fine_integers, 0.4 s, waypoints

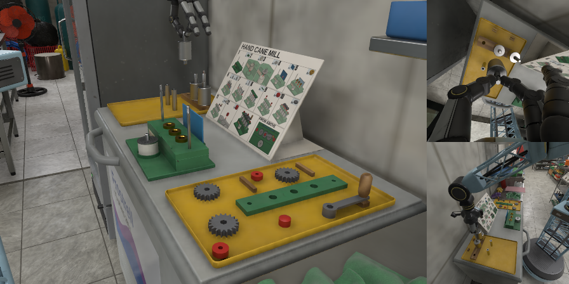R 796 -285 1154, -3 -7 -100, -46 -89 8, 5, tips 0 -15 175, 30 98 175, 0 13 177, -30 101 174. Base. Camera -492 -784 1286, 88 26 -39, 29 -96 0
79578,-28457,115351,29815,-7234,-273,517,0,-1544,17508,3034,9788,17530,0,1304,17749,-3034,10144,17401,0,0,0

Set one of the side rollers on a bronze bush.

70247,-30662,117055,30607,-1181,-93,0,0,885,16343,3034,9438,17631,0,-2209,15737,-3034,9774,17538,4,-3,0
